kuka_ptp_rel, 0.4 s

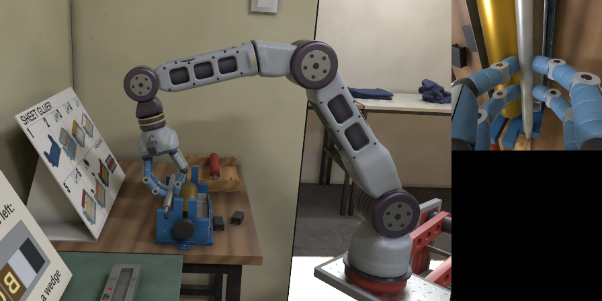R joints 32 29 76 2 90 5, 784 -288 81, -20 17 -96, 76 -59 -26, 10, tips 18 -13 146, 18 13 146, -18 12 146, -18 -13 146. Torso joints 150. Base. Camera 1342 547 454, -63 -73 -27, -76 64 5

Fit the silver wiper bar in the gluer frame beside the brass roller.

PTP_REL {A1 0.01, A2 0.22, A3 1.11, A4 0.00, A5 -1.32, A6 -0.05}
GRIP(0.0)
